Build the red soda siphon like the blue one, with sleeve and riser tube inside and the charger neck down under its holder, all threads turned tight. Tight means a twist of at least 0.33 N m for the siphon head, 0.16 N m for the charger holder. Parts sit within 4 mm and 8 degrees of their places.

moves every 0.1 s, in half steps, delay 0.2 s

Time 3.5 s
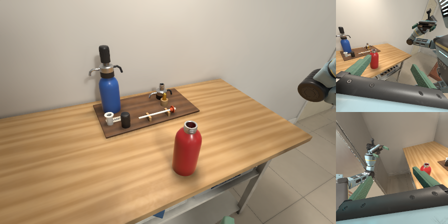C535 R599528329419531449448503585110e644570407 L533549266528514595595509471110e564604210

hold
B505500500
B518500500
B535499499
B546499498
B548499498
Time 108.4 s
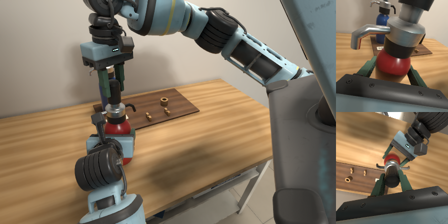C535 R468560357501600499425500434035e535525390 L467598358493536593600499508078e505623255

R502502501503620497500
R502502501504618495500
R504502501504612495500
R504502501502608494500
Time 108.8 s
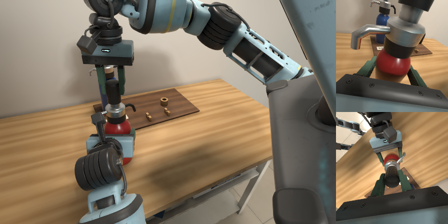C535 R468560357500600499401500517035e536522389 L467598358493536593600499508078e505623255

R504502501501610496500
R502502501501614496500
R502502501502618494500
R502504501502620494500
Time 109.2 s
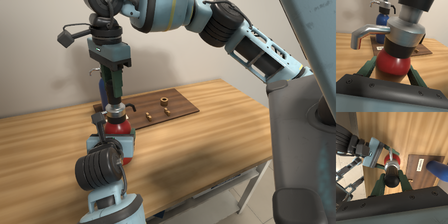C535 R468560357500600499446501584035e537520388 L467598358493536593600499508078e505623255

R503504499501620496500
R502504501503620497500e508480488
R502504501503620497500
R502504501503618497500
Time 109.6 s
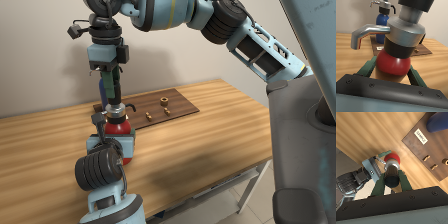C535 R468561357501600499531501595035e538517386 L467598358493536593600499508078e505623255

R504504501503600497500
R504504501503576497500
R502504501503562497500
R502502501501558496500
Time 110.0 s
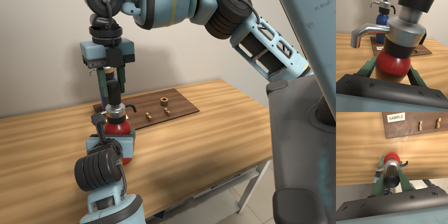C535 R468561357500600499589501546035e539513385 L467598358494536593600499507078e505623255

R502502501501542496500e496506499
hold
hold
R501502503501516498500
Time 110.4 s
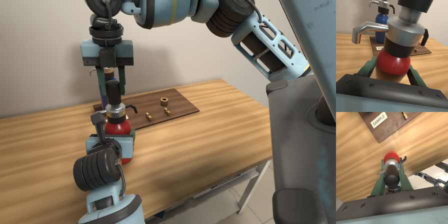C535 R468561356500600499599500514035e539514385 L467598358494536593600499506077e504623255

R502502501503530497500
R501502503503536497500e496504499
R503504503501534496500
R503504505501522498500
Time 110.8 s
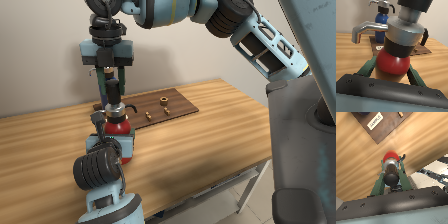C535 R468561356500600499600500501036e539514384 L467598358494536593600499507077e504622255

hold
hold
R501504503501502496516 L497500497501496498533
hold
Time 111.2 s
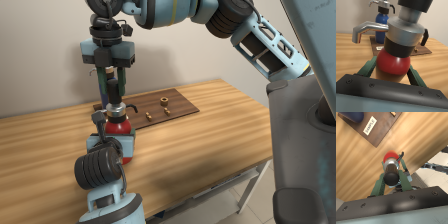C535 R468561356500600499599500489035e539514385 L467598358494536593600500507077e504622255

hold
hold
R500496500 L503502499
R500486500 L501500490
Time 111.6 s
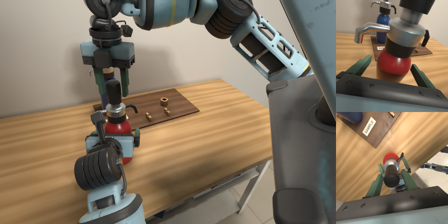C535 R468561357501600499599499488051e539514385 L467598358493536593600499508110e505623255

R500472500 L501498477
R502456501 L503494459
R505446504 L503492446
R520448515 L503492440
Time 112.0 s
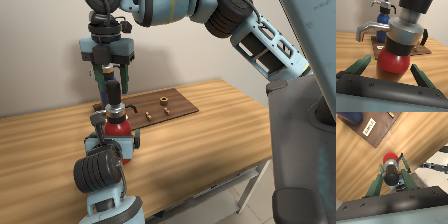C535 R468557357502600499599498488051e539512383 L467598355493536593600499508110e505624251

R535456529 L503492440
R548466539 L505492442
R552476541 L504492444
R542484533 L503494454
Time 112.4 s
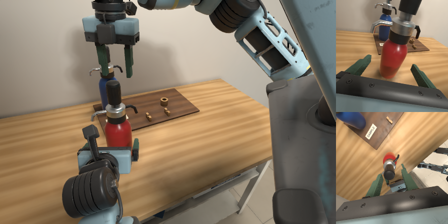C535 R473547361501600499599499488051e545508387 L468596342492536593600499508110e505625241

R528490522 L502496469
R513496511 L501498485
hold
hold
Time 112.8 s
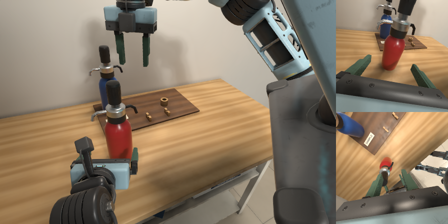C535 R481544367501600499599499488051e551506394 L469594333493536593600499508110e506626235

R500500500
hold
hold
hold
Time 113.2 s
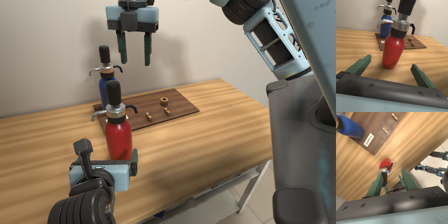C535 R482543368502600499599498488051e551506394 L469594333493536593600499508110e505626235

hold
hold
hold
hold
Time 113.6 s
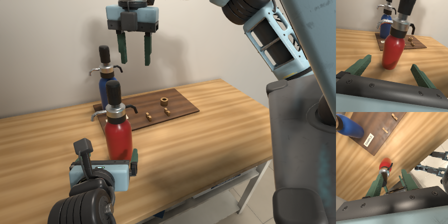C535 R482543368502600499599498488051e551506394 L469594333493536593600499508110e505626235

done
